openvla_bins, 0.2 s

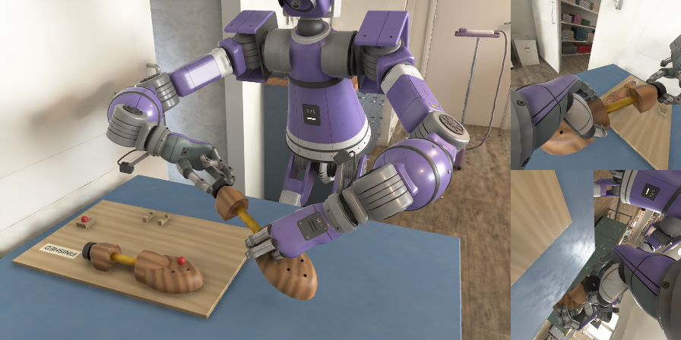R -74 32 821, 61 62 -50, 69 -10 72, 32, tips 15 21 124, 24 68 125, 6 68 126, -10 42 56. L 24 127 738, -41 40 82, 80 -28 53, 55, tips 15 -11 124, 24 -80 125, 6 -82 126, -10 -43 55. Base. Camera 559, -1 -91 -41

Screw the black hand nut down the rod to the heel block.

128 128 128 177 177 89 45 128 128 128 128 128 128 128 128 128 128 128 128 128 128 128 128 128 128 108 128 128 128 128 128 128 128 128 128 128 128 128 128 128 128
